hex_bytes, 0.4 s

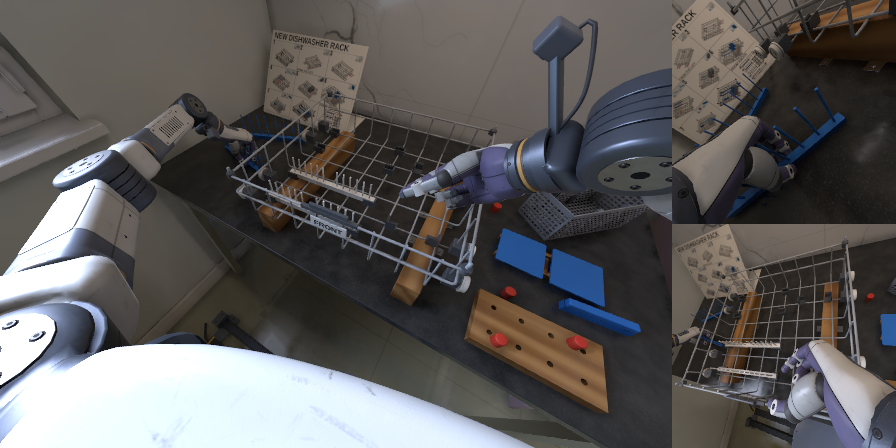R 121 253 270, -82 57 9, 43 50 75, 27, tips 16 18 125, 15 76 126, 7 43 74, -10 40 66, -21 39 60. L -301 495 666, 0 100 -1, -77 0 -63, 9, tips 16 -32 125, 21 -56 126, 4 -55 125, -13 -52 122, -28 -53 109. Base. Camera 512, 0 79 62, 100 0 0

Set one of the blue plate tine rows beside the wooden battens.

800800800800800800B778008008008008008008008008008008008008008008008477A95718007FF7E4FFF800800800800800800800800800800800800800800800800800800
